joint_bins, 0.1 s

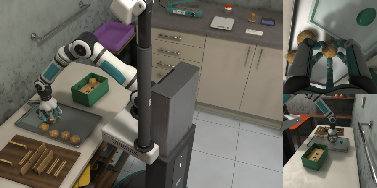R joints -16 47 92 0 41 119, 616 159 32, 0 0 -100, -24 -97 0, 45, tips 0 -31 146, 29 -10 147, 18 24 147, -18 24 147, -28 -9 146. Torso joints 648. Base. Camera -548 920 1223, 45 -65 -62, -82 -57 0

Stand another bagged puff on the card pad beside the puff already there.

128 128 128 128 128 128 45 128 128 128 129 128 128 128 128 128 128 128 128 128 128 128 128 128 128 128
